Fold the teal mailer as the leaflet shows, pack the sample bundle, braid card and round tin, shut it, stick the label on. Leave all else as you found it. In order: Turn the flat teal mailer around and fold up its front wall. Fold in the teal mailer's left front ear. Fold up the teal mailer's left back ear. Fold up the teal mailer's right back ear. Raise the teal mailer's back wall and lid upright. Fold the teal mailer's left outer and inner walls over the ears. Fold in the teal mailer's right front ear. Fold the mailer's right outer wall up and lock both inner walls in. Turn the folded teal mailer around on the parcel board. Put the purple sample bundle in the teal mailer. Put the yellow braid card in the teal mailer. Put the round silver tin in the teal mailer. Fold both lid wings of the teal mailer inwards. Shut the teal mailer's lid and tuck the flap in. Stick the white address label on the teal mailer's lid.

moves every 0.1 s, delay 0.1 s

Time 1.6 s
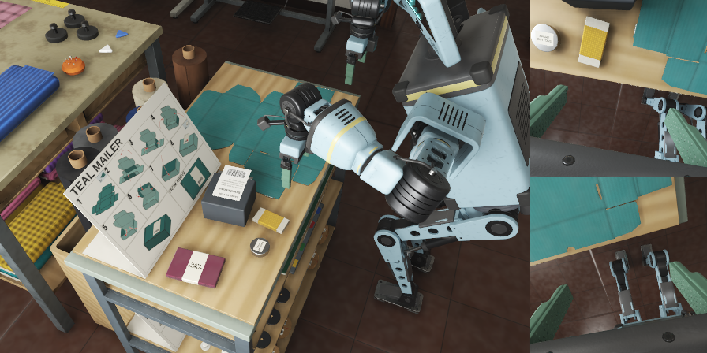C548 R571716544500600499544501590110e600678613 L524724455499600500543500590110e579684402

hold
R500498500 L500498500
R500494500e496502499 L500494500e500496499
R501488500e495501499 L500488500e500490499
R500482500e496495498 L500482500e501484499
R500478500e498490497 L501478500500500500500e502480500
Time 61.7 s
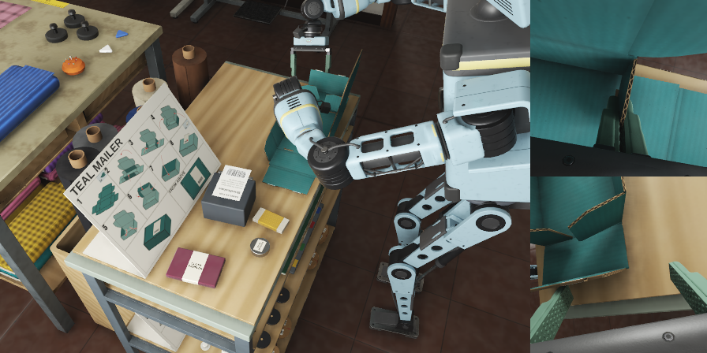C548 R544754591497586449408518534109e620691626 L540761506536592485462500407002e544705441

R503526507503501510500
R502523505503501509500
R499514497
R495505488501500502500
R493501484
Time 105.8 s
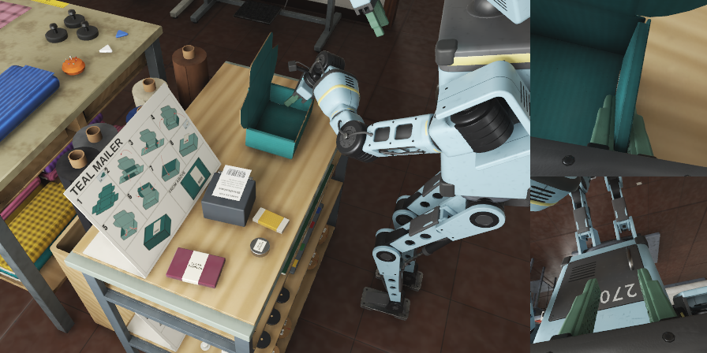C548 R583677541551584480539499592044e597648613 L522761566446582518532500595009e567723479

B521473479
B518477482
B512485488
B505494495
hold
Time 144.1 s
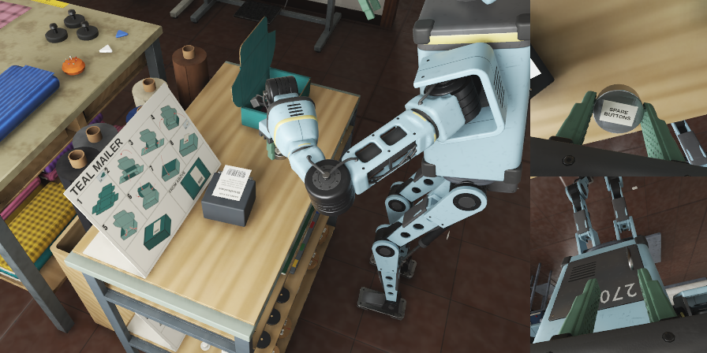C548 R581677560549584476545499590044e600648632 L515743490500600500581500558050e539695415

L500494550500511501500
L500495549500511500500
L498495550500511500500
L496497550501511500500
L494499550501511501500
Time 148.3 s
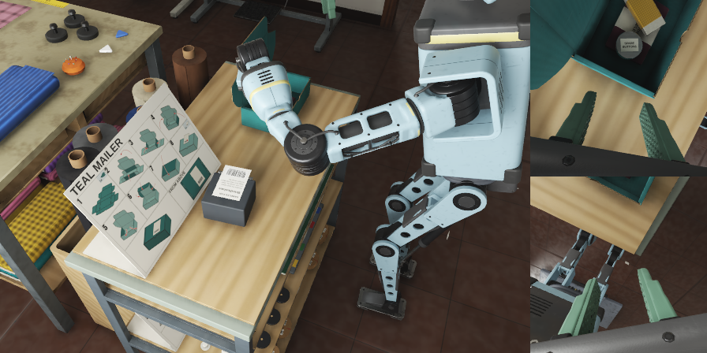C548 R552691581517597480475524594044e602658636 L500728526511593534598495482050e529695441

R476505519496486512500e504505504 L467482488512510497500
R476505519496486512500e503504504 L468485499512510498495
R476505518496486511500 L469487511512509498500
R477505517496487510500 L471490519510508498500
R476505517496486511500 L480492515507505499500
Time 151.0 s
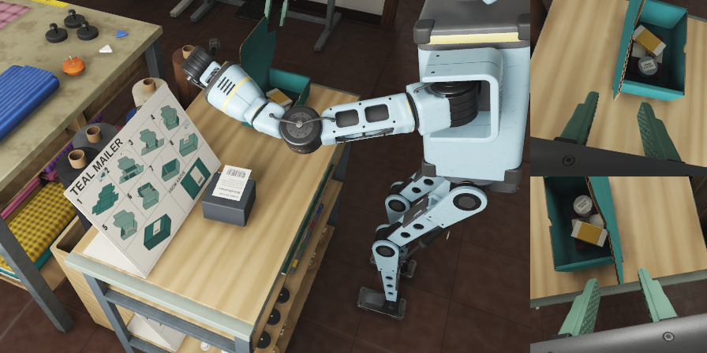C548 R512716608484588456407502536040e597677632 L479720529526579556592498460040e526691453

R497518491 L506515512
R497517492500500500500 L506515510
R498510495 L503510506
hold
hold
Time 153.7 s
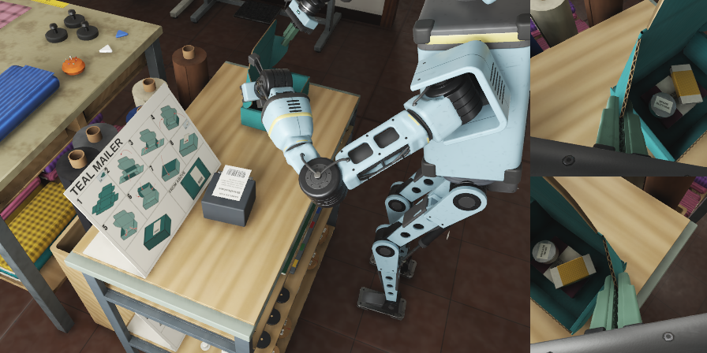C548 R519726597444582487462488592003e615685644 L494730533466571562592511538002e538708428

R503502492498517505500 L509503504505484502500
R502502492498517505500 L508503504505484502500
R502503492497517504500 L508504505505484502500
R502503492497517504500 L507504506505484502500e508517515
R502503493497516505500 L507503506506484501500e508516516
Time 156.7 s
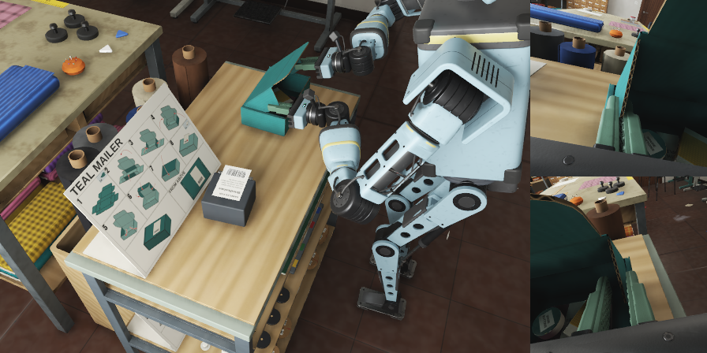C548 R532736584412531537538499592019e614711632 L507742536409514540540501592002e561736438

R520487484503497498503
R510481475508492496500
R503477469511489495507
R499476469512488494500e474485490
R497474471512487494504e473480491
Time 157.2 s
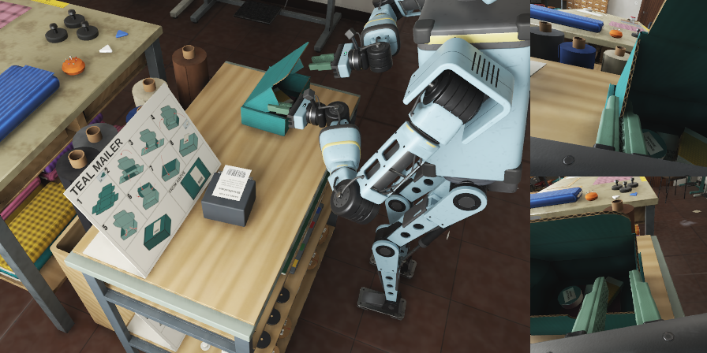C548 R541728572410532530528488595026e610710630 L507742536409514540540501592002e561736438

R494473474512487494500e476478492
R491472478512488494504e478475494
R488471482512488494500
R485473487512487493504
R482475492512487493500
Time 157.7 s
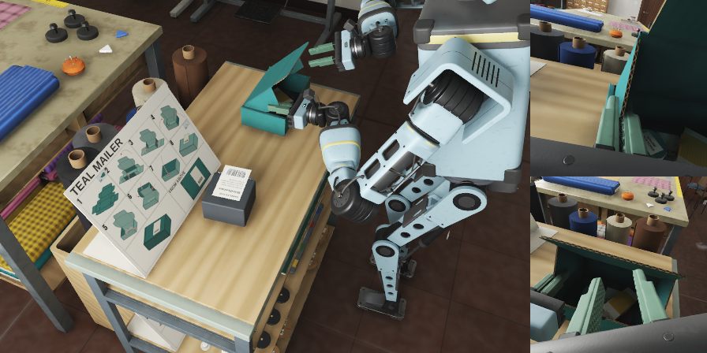C548 R537713559409537517502464593034e597697626 L507742536409514540540501592002e561736438

R480478497511488494504
R479481502511488494500
R479486506512487494504e504470512
R480490508512487494500
R482494510512487494503
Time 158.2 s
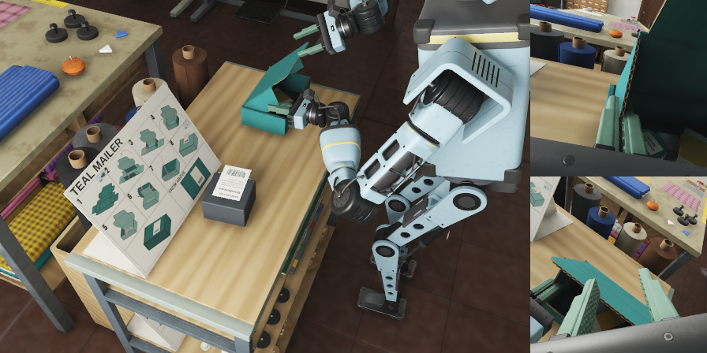C548 R526701558411546504475445580045e595680630 L507742536409514540540501592002e561736438

R484498511511487494500
R487502512511488494504
R490505510512488494500
R493506508512487494504
R496506506512487493500
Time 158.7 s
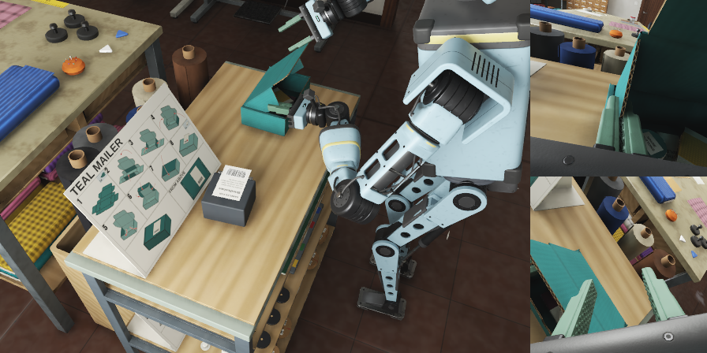C548 R518701563417556495452434557052e599671634 L507742536409514540540501592002e561736438

R499507505512488493504
R500507503512488494500
R505509499509490496500
R512513495504495498500e501499501
R515517494
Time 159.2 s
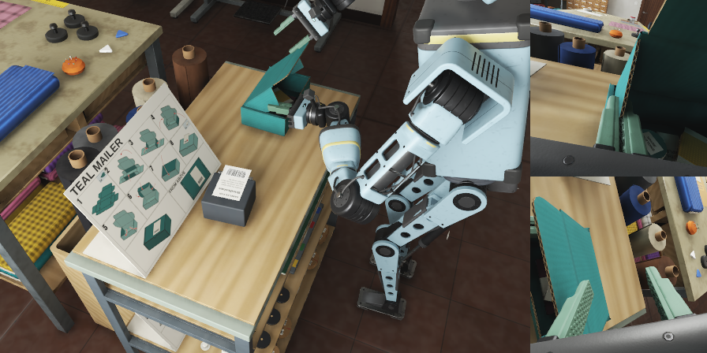C548 R518705565426567490434431529060e600665635 L507742536409514540540501592002e561736438

R515518494
R511521496
R507526497
R501528499
R495528502
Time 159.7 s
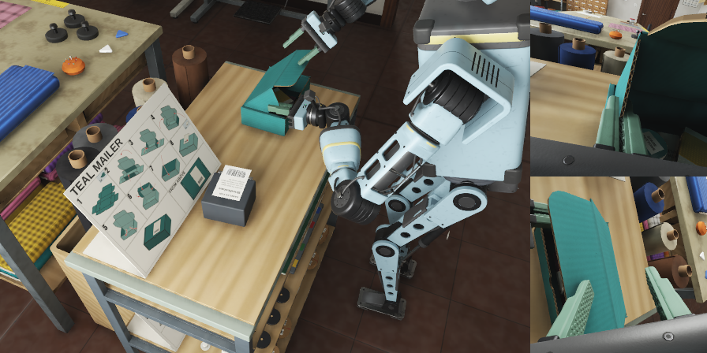C548 R525714562426567490434431528059e600670636 L507742536409513540540501592002e561737438

R490525504
R486522506e497509497
R483519507500500499497e497506496
R482517508e497507496
R485511507500501501500e498505497
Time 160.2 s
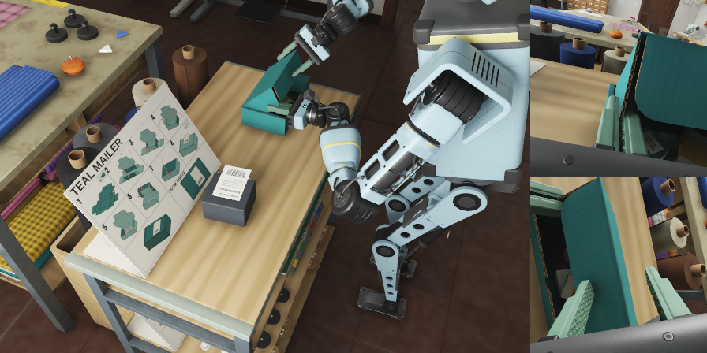C548 R519726564427568490432432528057e599676634 L507742536409514539539502592002e561737438

Re499503499
hold
hold
R498500501500500501460
R498500501500500501460
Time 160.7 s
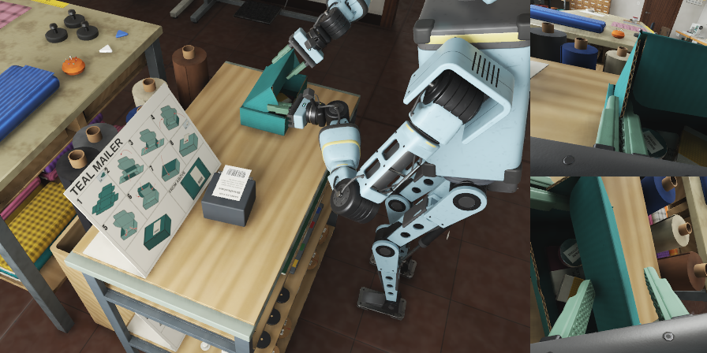C548 R516729566427568490433432528057e599677634 L506742536409514538539502592002e561737439

R498499501500501501460
R498497501500501501466
hold
R499500499
hold
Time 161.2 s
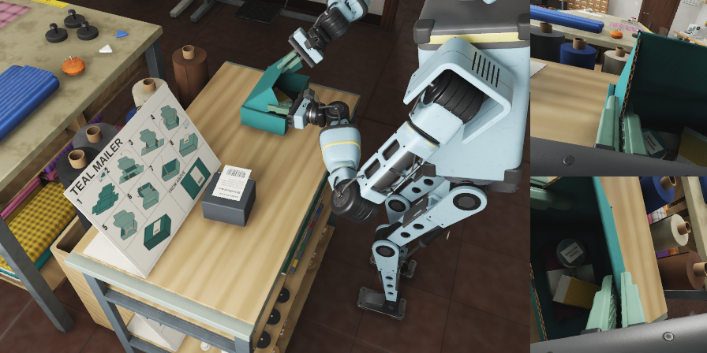C548 R516729566427567490433431529007e599677634 L507742536409514539540501592002e561736438

hold
hold
L501500501500501500513
hold
hold
L499500499
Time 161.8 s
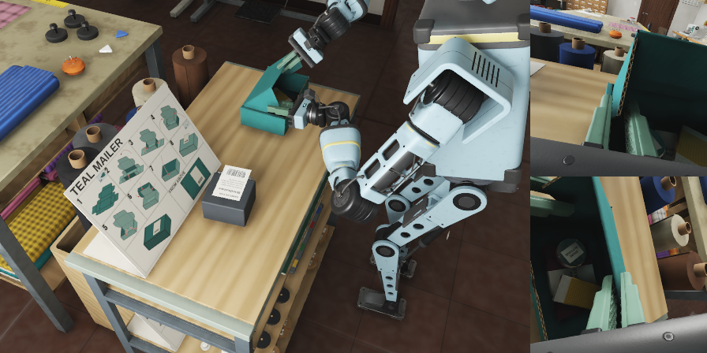C548 R516729566427567490433431529007e599677634 L507742537409514540540501591015e561736438

L504499497
L514498493
L521497490
L523496489
R502502499501500500510 L516496481e505497482
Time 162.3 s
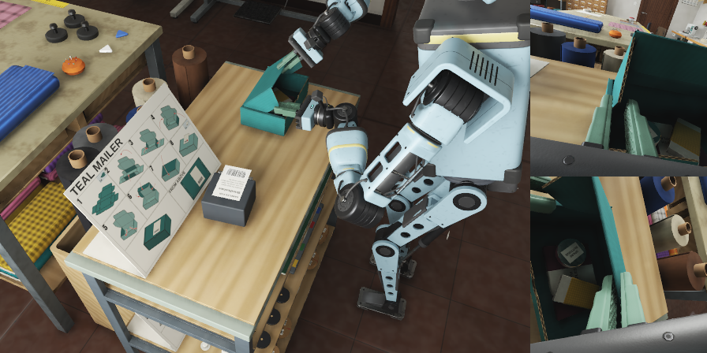C548 R516729566427567490433431529007e599677634 L514741533409514540541501591015e563737435

R505506499500499500504 L503495467e500488467
R507510497 L494493457e499480457
R509513497500500500505 L492493454e500475454
R509513497500500499510 L493495465e501479465
R508513497 L497498484e501490485
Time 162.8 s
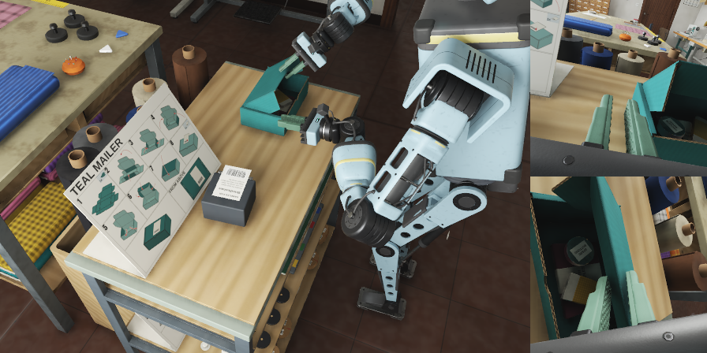C548 R519733565427567489433431528024e600680634 L514738513409514540541502591015e565730416

R508514497500500499505
R508515497
R507514498500500499504
R506514498
R506512498498501496510
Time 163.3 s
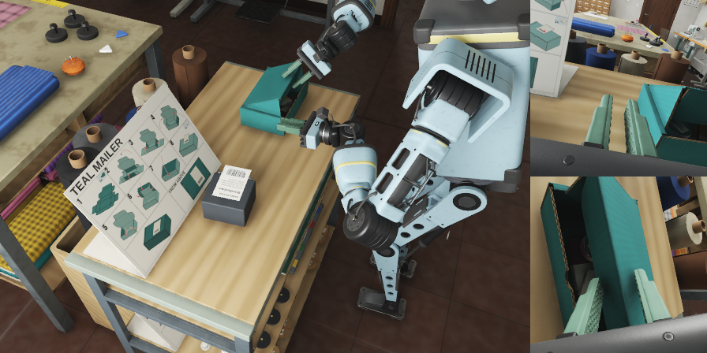C548 R523739563427568489433432528037e601684634 L514737511409514540541501591015e565727412

R506507498496501490500
R505503499495500486510
R506502498494500485500
R506501498494500485510
R506501497494500485500
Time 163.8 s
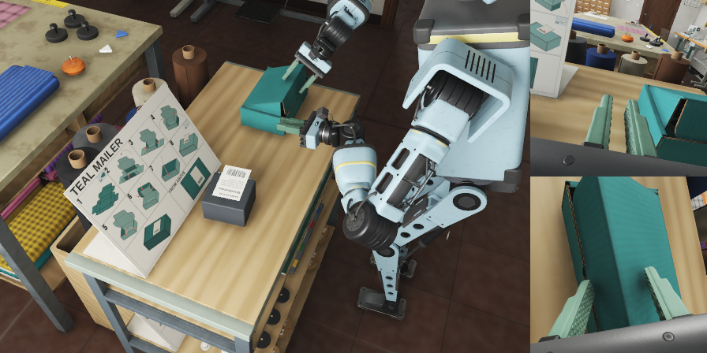C548 R526742562442580483420450533065e600682634 L514737511409514540541501591015e565727413

R505503498495500489500
R505511497e498500499
R505515498499500498500
R504515499
R503513499 L499499500
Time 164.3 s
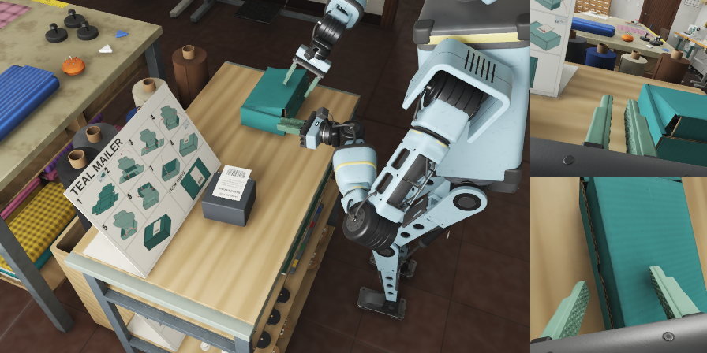C548 R529746561453586479415462536069e598680633 L514737511409514540541501591015e565727413

R502513499
R501512500
R501511500
R501509500
hold
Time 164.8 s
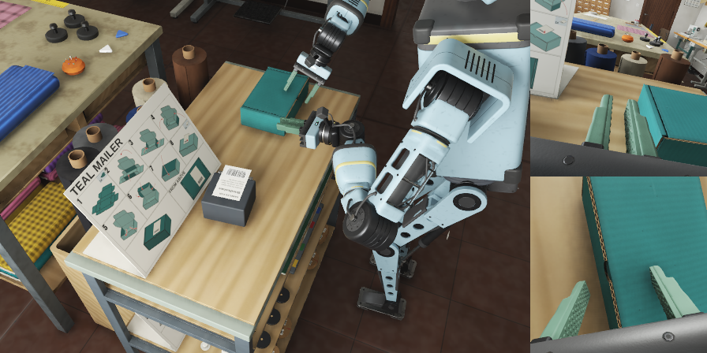C548 R529752561453586479415462536069e599684633 L514737511409514540541501591015e565727413

hold
R500491500 L492500500493498500500
R500479500 L484499500486495500503
R499472501 L481497500483494500500
R499475502500501499489 L482498500483494499500
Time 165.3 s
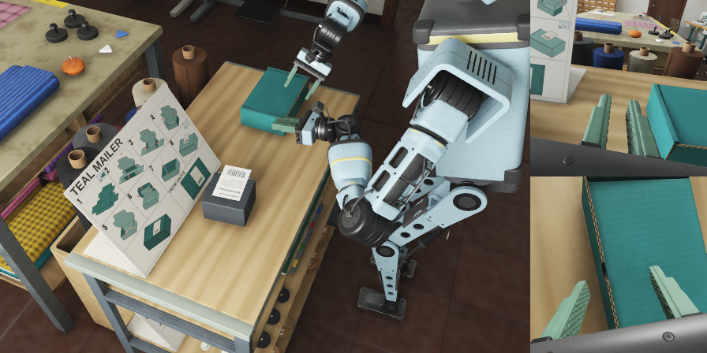C548 R529746561453586479415462536068e599682633 L509737511408519533536514592018e562727415

R492478512497506498500 L481498499483494500500
R485484522493512497487e507490507 L482498499483495500500e484496517
R481486528492515496500 L481497500483494500500e483495518
R481486528492515496489 L481497500483494500503
R482486528492515496500 L482498499483494499500
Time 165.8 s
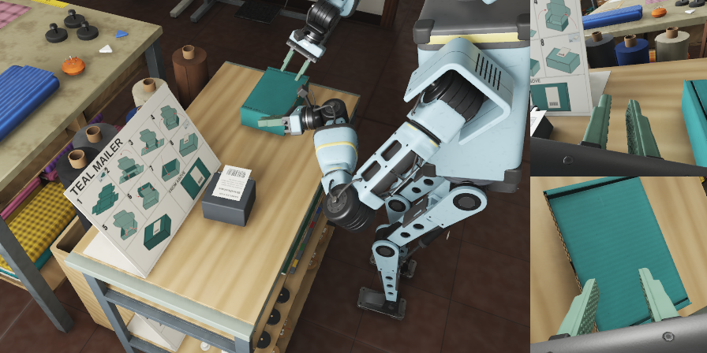C548 R523736571454586479421471554039e601676636 L499735511405527515526543586018e554726425

R481486528492515496489 L482497499483494499504
R481487527492515496500 L483496499483495500500
R482487527492515496488 L482497499483495500500
R482486528492515496500 L482497499483494500500
R482487528492515496489 L482496499483494500500
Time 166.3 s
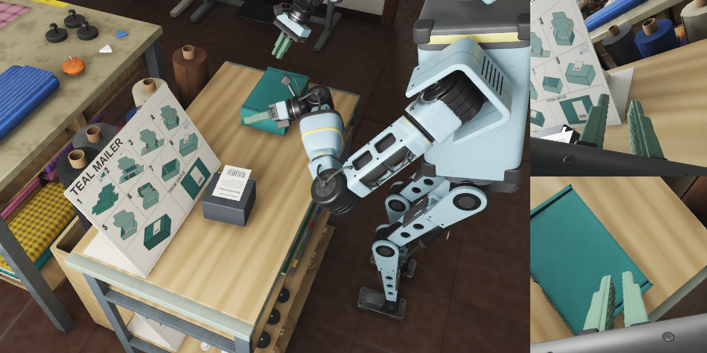C548 R513728586455586478439487578011e603674638 L489734510405530495519569570023e548724435

R482487528492515496500 L482496499483494500500
R483487526493514497500e496494497 L482496499483494500503e488490519
R489492515496509498500 L483496499484495500500e488489518
L483495500484495500500
L483496499483494500500
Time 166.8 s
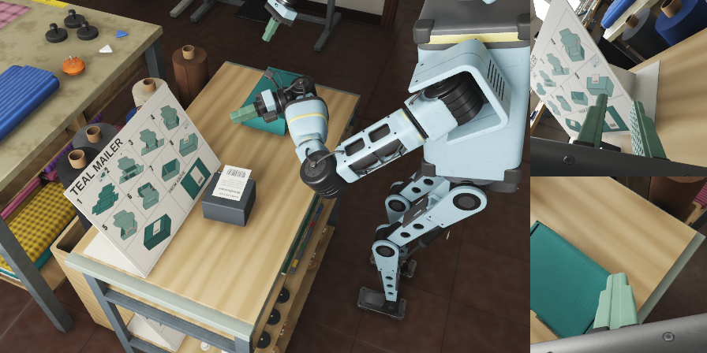C548 R505722597455587478457501591000e602672637 L479732510406526476512588546026e541720446

L482494500483494500503
L483495500483494500500
L483495500483495500500
L482495500483495500500
L484495500485495500500
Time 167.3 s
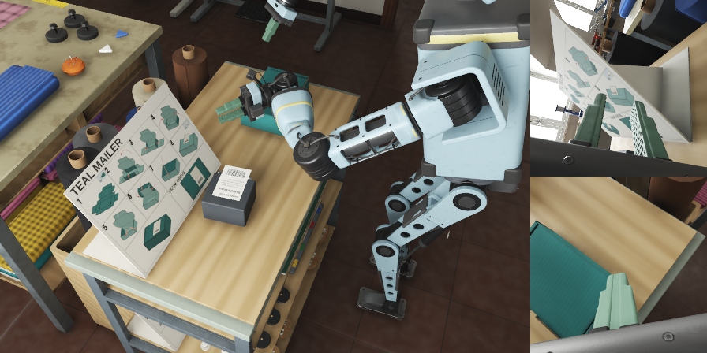C548 R505722597455587479458500591000e602672637 L469729509410515459509598516029e537715456

L491497500491497500500
L497499500
hold
hold
B499499501
B494495508
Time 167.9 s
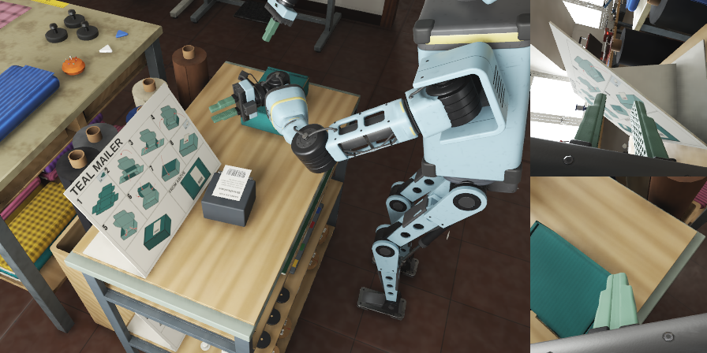C548 R505722597455587479457500590000e602672637 L466727509412510454509599505029e536713461

B486488521
B477479535
B471473544
B468470547
B469472544
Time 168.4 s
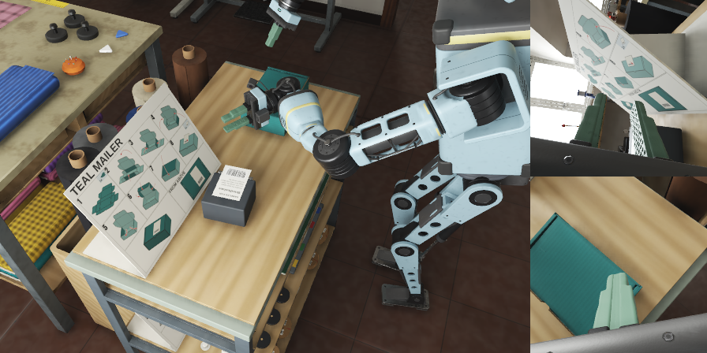C548 R509722588457587474449500586000e601672637 L478728497417511446509599506029e553713456

B475477537
B484485525
hold
hold
hold
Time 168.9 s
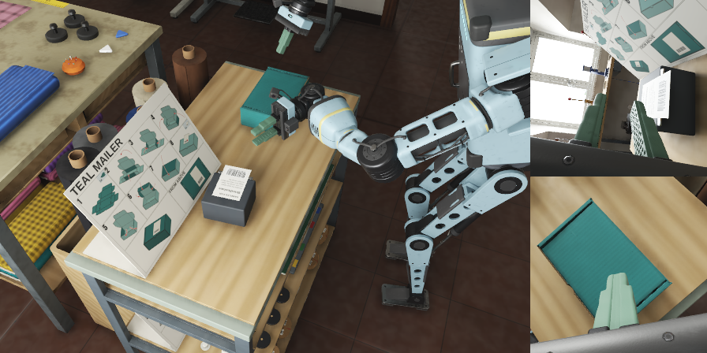C548 R516722579460586469439500579000e601672638 L496727485423510436508599507029e574713452

hold
hold
hold
hold
hold
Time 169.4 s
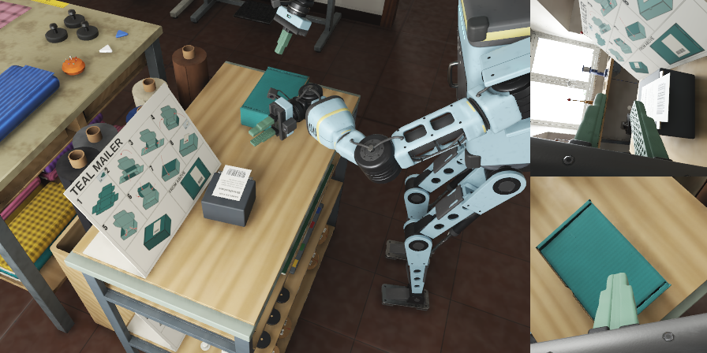C548 R515722579460587470440500580000e601672637 L495727485423510437508599507029e573713452

L501520500
L503536500
L502527500
L500508499
hold
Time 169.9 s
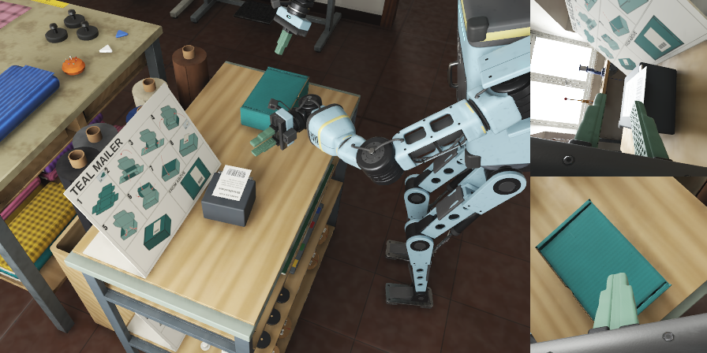C548 R515722579460587470440500580000e601672637 L495738484423510436508599507029e576717454

hold
L495510495
L490519490
L489522489
L489517490
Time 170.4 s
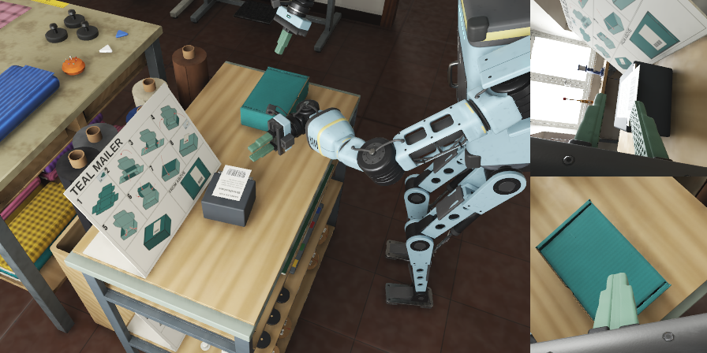C548 R515722579460587470440500580000e601672637 L493742482424510436508599507029e577718454

L488511490
L487505489
L487502489
L488501490
L493501494
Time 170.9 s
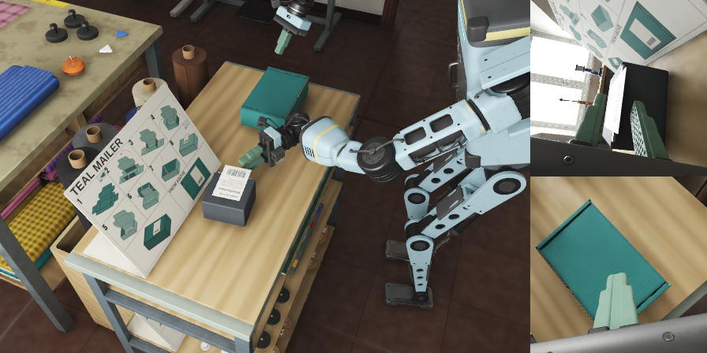C548 R515722579460587470440500580000e601672637 L487747476423510436508599507029e577718455

hold
L500500500
hold
L500500500500500500492
hold
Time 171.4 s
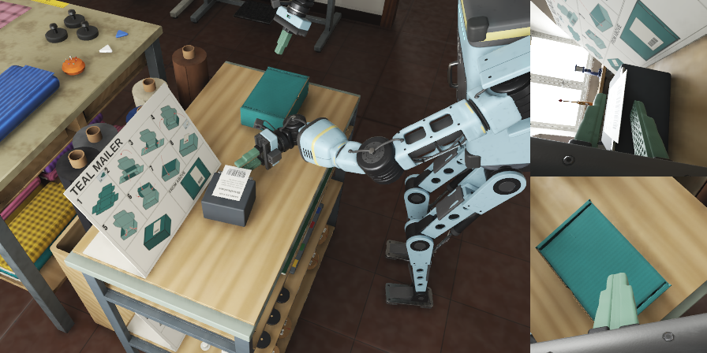C548 R515722579460587470440500580000e601672637 L485748475423511437508599507028e576718455

L500500500500500500492
hold
L500500500500500500494
hold
L500500500500500500497
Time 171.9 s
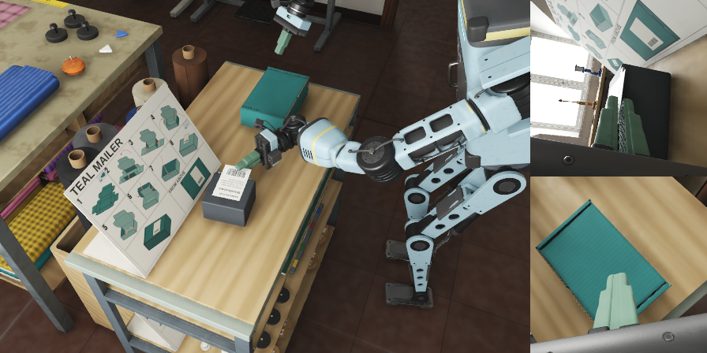C548 R515722579460587470440500580000e601672637 L485748475423511437508599507004e576718455

hold
L500499500
L500494500
L500488500
L500486500
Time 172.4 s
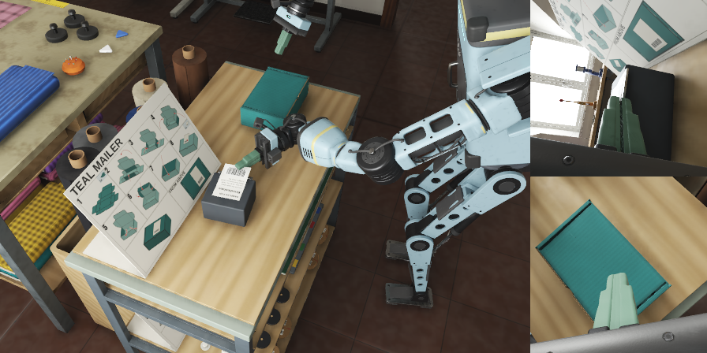C548 R515722579460587470440500580000e601672637 L485746474423510436507599507001e576718455

L500485501e495492494
L500477500
L501471502499501499500
L505478516500508499500
L509487530500514500500
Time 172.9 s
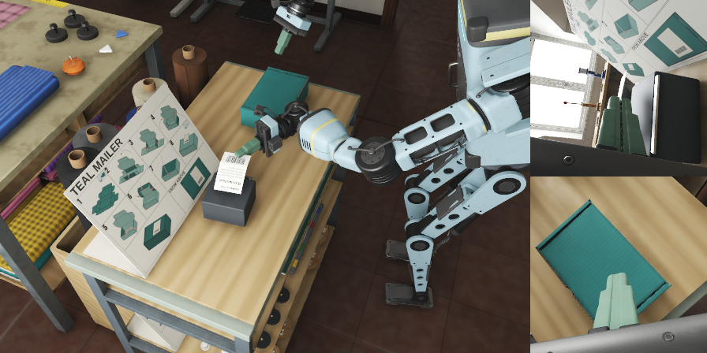C548 R515722579460587470440500580000e601672637 L485734476422511438509599506000e574713450

L511491536500517501500
L512492537500518500500e501497489
L513495537500519500500e500496490
L513496536500519500500
L514498536500519500500
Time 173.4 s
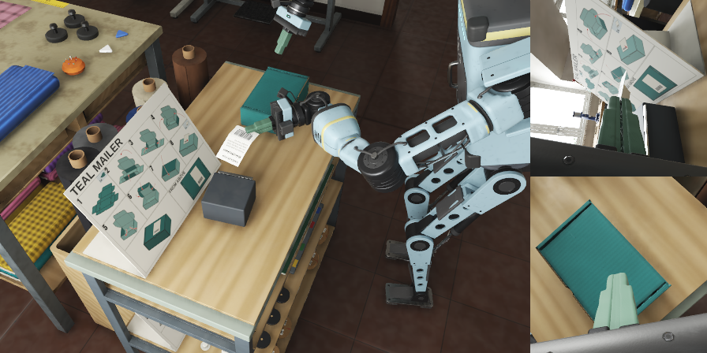C548 R515722579460587470440500580000e601672637 L492729496406511468510599503000e574712445

L514499536500518500500
L515500535500518500500
L515500534500519500500e500497494
L515501534500519500500e499496494
L515500533500518500500e499496495
